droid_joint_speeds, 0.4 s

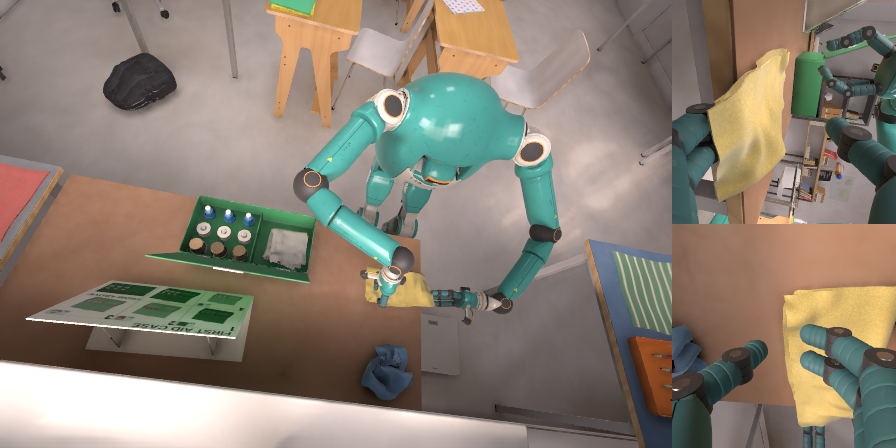R joints 93 57 -68 101 77 -78 -115, 537 -126 88, 12 9 -99, -99 0 -12, 24, tips 0 -21 145, 12 20 147, -12 20 147. L joints 54 49 -45 77 -35 55 -103, 503 70 43, 1 -98 -18, 1 -18 98, 65, tips 0 41 146, 12 -41 147, -12 -41 147. Torso joints 392. Base. Camera 799 -416 1028, -45 11 -89, -12 98 18

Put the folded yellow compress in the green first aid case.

[0.00, 0.00, 0.00, 0.00, 0.00, 0.00, 0.00, 0.80, 0.000, 0.000, 0.000, 0.000, 0.000, 0.000, 0.000, 0.000, 0.000, -0.01, -0.02, 0.00, -0.04, 0.00, 0.02, -0.03, 0.60, 0.000, -0.014, 0.000, 0.000, 0.014, 0.000, 0.000, 0.014, 0.000, 0.000, 0.000, 0.000, 0.000]
